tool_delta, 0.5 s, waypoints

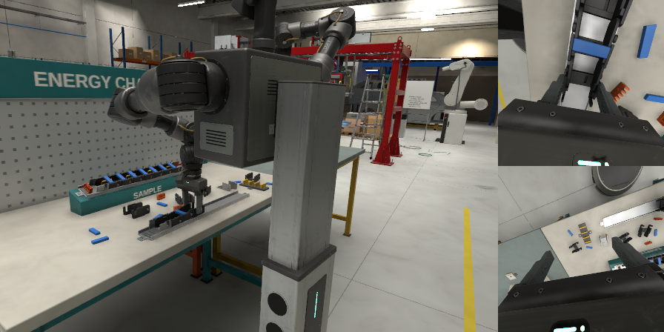R 139 33 1455, 0 100 0, -64 0 -76, 110. L -198 439 1118, 0 100 0, -83 0 56, 57. Base. Camera 476, 1 23 97, 100 -4 0

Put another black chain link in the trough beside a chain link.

R500500500 L500500507500500500491 B500500500
